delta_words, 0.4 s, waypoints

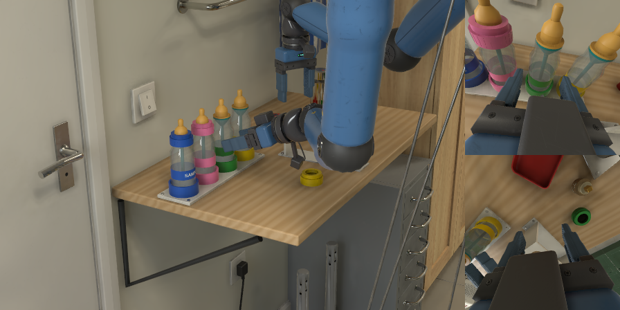R 147 593 1895, 0 100 -1, 89 0 46, 68. L -5 646 1711, -79 37 50, 53 0 85, 68. Base. Camera 731, -1 37 93, 100 2 0

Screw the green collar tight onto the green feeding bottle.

R right 88 down 36 away 18 ccw 36 L right 0 B500500500
